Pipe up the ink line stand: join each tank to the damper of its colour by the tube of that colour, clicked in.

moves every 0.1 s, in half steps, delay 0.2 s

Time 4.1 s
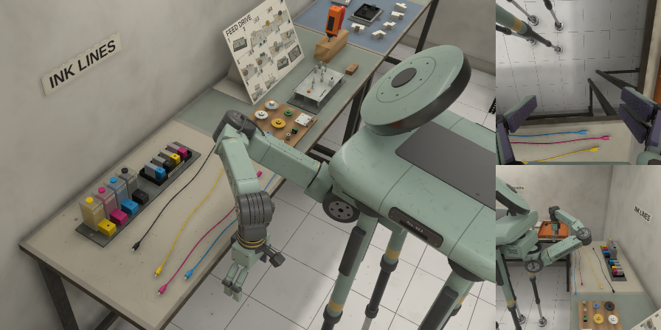C545 R513771418502600495441497419120e503732508

hold
B495501500
B482502500
B465504500
B454505500
B453505500
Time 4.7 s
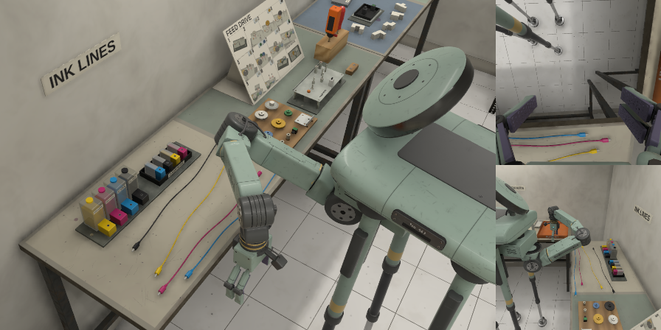C545 R516771415502600495441497419120e505732506

B461504500
B478502500
hold
hold
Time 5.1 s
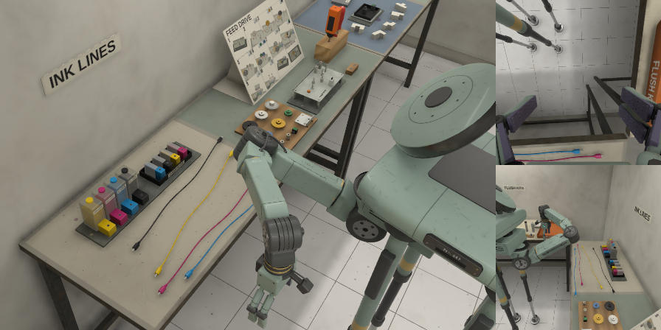C545 R528771400502600496441497419120e517732492

hold
hold
hold
hold
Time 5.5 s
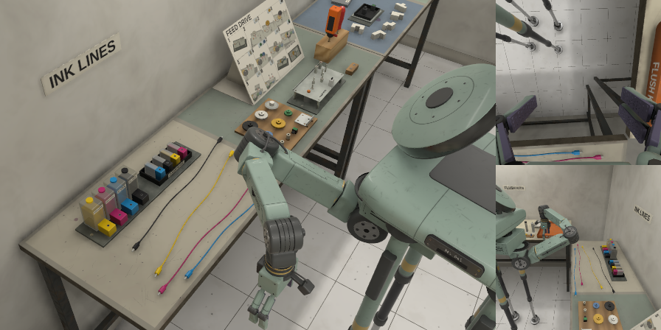C545 R528771400502600495441497419120e518732490

R481500514500504500460
R461500527500508500460
R446500539499524497460
R443502539498540496460
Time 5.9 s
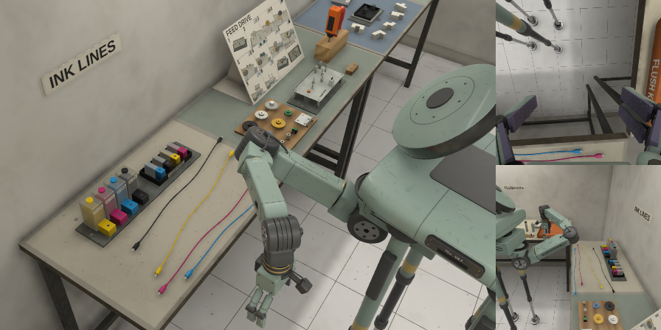C545 R526771402502600495440497420118e518732491

R447502537498550496460
R456500531498552496464
R460500528498554496500
R461502527498554496500
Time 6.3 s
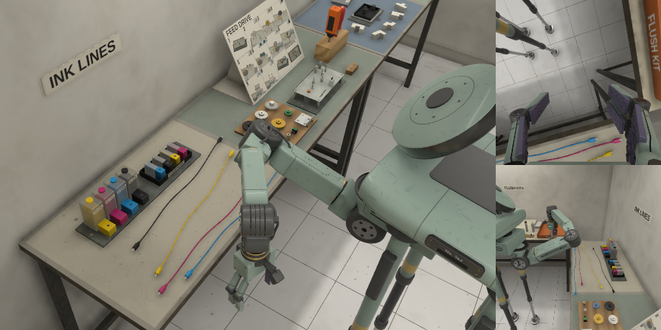C545 R515771410503600493419498441086e521733500

R461502527499554494500
R461502527499554494500
R461502527499554494500
R460502528499554494500
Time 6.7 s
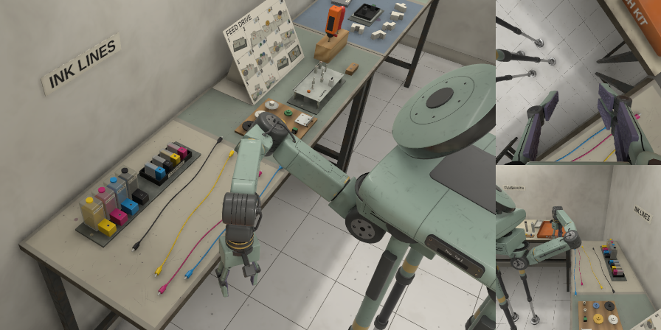C545 R507772415504599491403501476064e525732506

R460502528499552494500
R460502528499554494500e507512519
R460502528499552494500e497526515
R460502528499554494500e500518514
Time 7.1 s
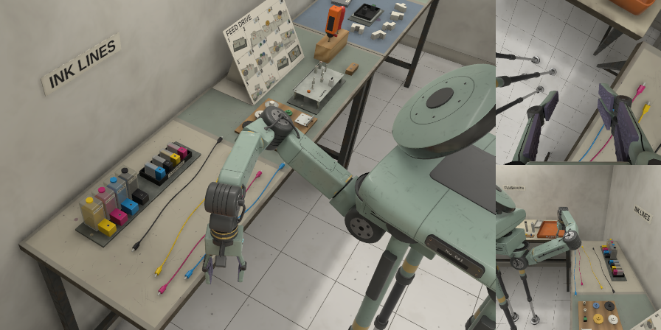C545 R498772421504599488401506514064e528730510

R458502527499554494500e508498513
R460504528499554494500
R459504530500554493500
R459504530500554493500
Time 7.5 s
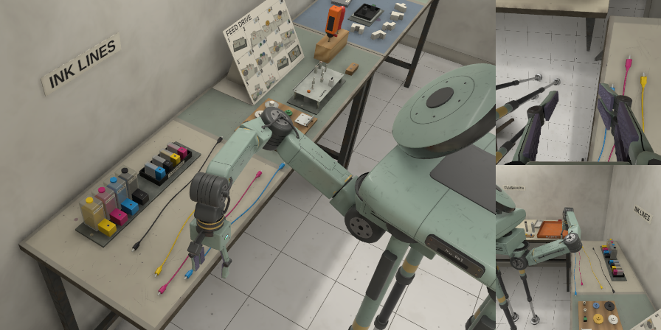C545 R491772426504599486412510546064e529733513

R457502529500554493500e506500506
R457502529499554494500e496520507
R460504528500552493500e495518504
R460506528500554493500e501504503
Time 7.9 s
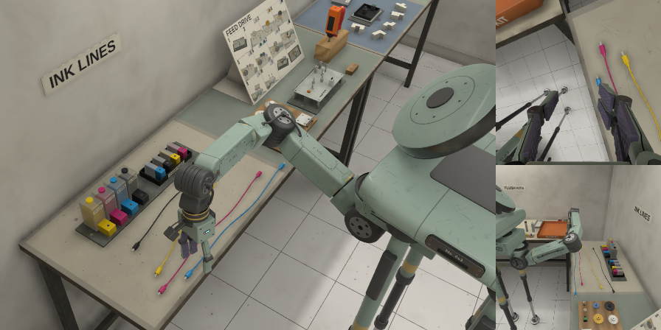C545 R481773433503599484441515579064e531731515

R460506528502554494500
R462504525501550496500
R475502517501532496500
R491500506
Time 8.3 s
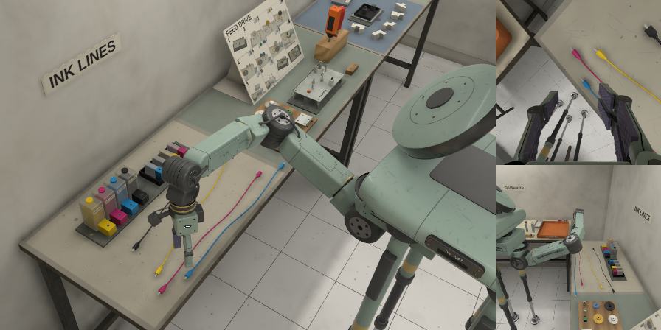C545 R472774439502599483476517596064e530733515

hold
hold
R485502512501522498500
R468504522501544496500
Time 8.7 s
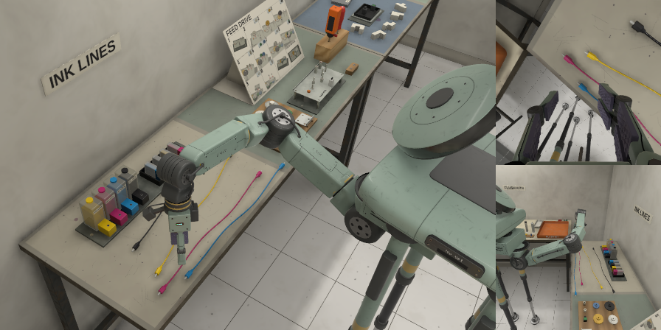C545 R470774441502599483485517597064e531732515

R461504527500554493500e497504498
R461506527498554492500e488522500
R464506526500552493500e489518498
R464506526500554493500
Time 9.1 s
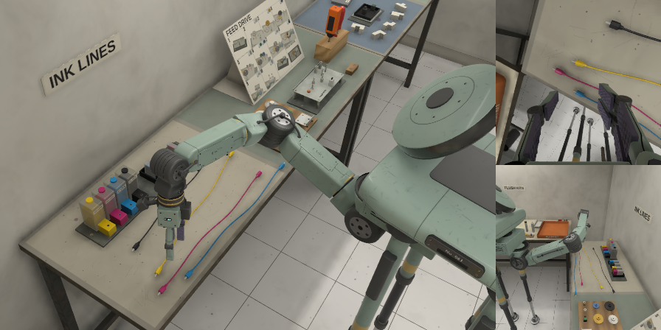C545 R464775445501599483515517597064e530732515

R465506525500554493500
R466506523500554493500
R466506523502554494500
R467506521501552496500
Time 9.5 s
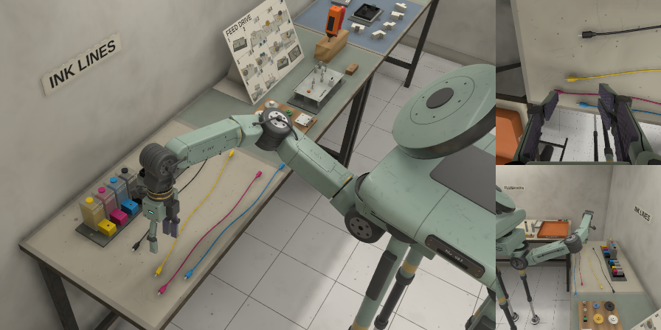C545 R457776450499598482552515584064e529734514

R468506522499554494500
R468508522500554493500
R470508521500554493500
R471508519500554493500
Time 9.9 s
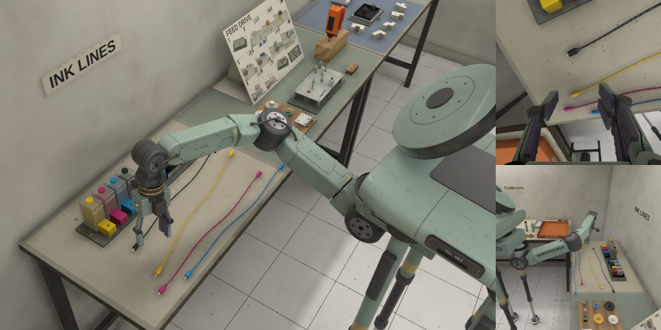C545 R450778455497598483581512558064e528733512

R472506520502554494500
R473508518502554494500
R477508516501552496500
R477508516499554494500
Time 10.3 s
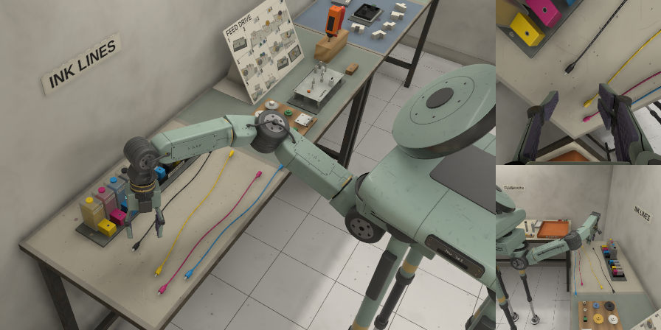C545 R444779459496599484597507523064e526732509

R477508516499554494500
R477510516500554493500
R477512516501550496500
R477514516501544496500
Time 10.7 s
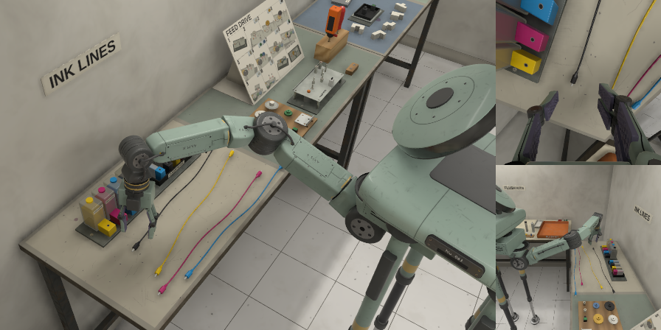C545 R439781463495599485599503485064e525732507

R481520514499532497500
R483524511501518498500
R490518508
hold
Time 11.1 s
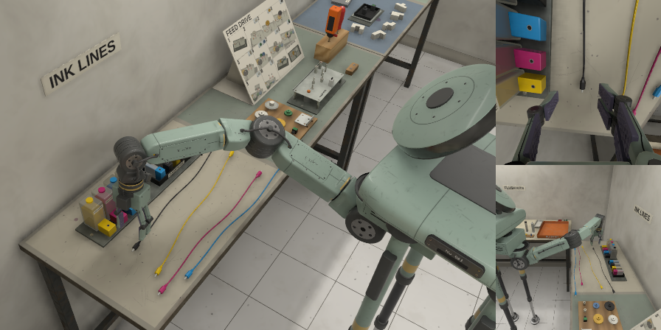C545 R435784466494599487591500458064e523733504

hold
hold
R512516493500500500460
R522532488500502500460
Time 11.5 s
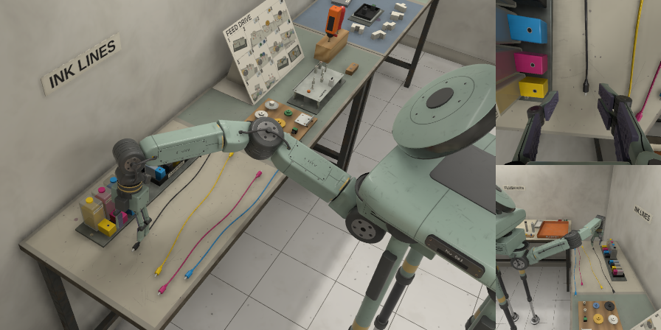C545 R434786466494599488590500457064e523734504

R521548490500502500460
R513552492500500500465
R505542496
R503528499
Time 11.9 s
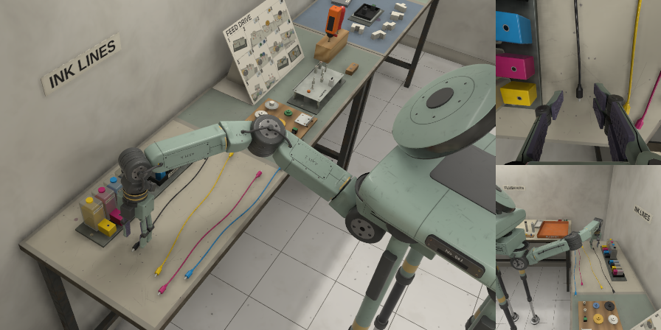C545 R438793465494599488590500456044e524734507

hold
hold
R500500500
hold
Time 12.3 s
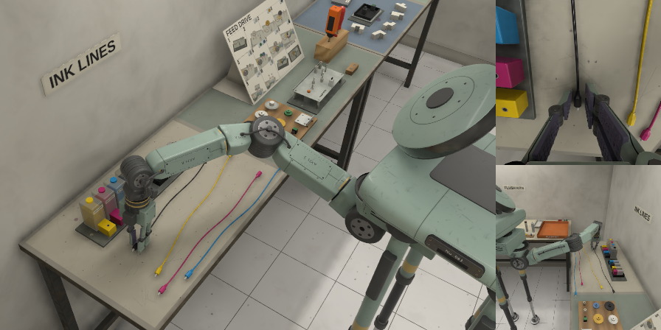C545 R438798464494599488590500456022e524737509

hold
R500504500
R500506500
R500500500
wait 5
R501500503498502499500
R501502506497502501478
R501502506
hold
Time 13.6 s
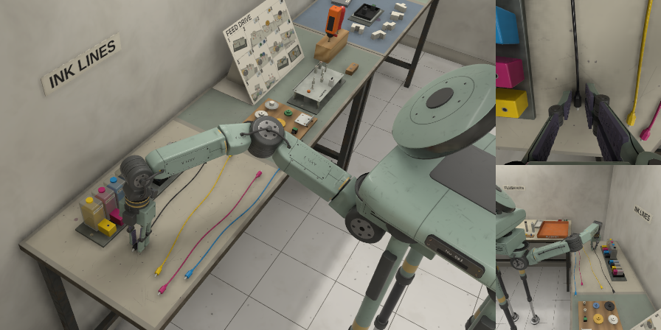C545 R438798464494599488590500456022e524737509

hold
hold
hold
hold
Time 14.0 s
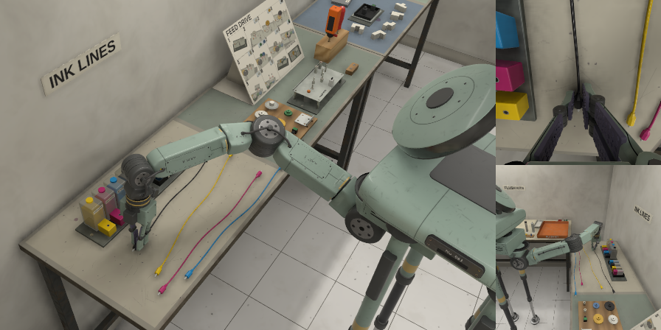C545 R438798465494599487589500455012e525737510

hold
hold
hold
R499500502500500500510
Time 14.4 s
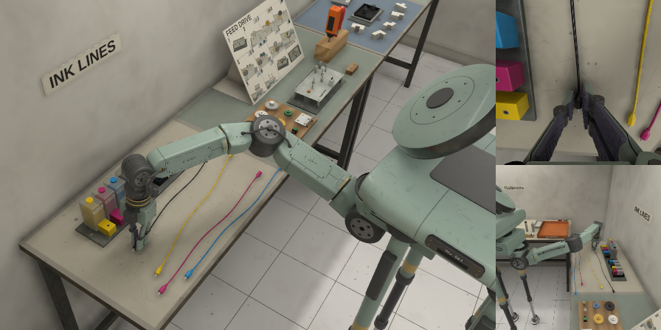C545 R438798465494599487589500455011e525737510

R499500502500500500507
hold
hold
hold
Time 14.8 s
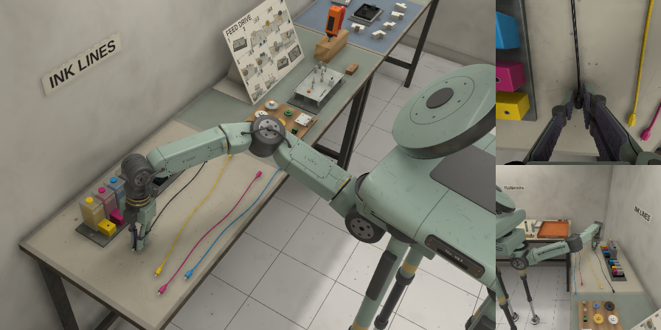C545 R438798465494599487589500455017e525737510

R503502502
hold
hold
hold
R499502502500500500482
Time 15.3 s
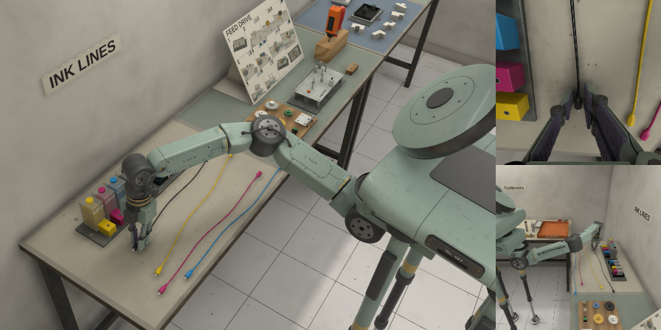C545 R439798465494599487589500455018e525737510

hold
hold
hold
hold
hold
